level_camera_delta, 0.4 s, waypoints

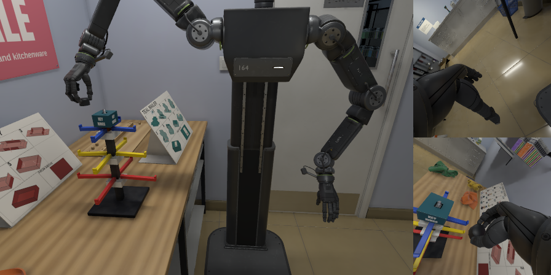R -419 200 817, 7 100 -4, -47 -1 -88, 29, tips 14 16 105, 18 57 106, 4 57 105, -8 34 55, -18 33 50. L 451 670 795, 0 100 0, 8 0 100, 81, tips 13 10 103, 18 -89 104, 3 -90 105, -11 -90 102, -24 -88 86. Base. Camera 1386, -1 39 92, 100 2 0

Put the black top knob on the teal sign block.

R565479454503482508485t500506499i500496499m500497500r500500501l500500500 L500500500500500500500t500500500 B500500500
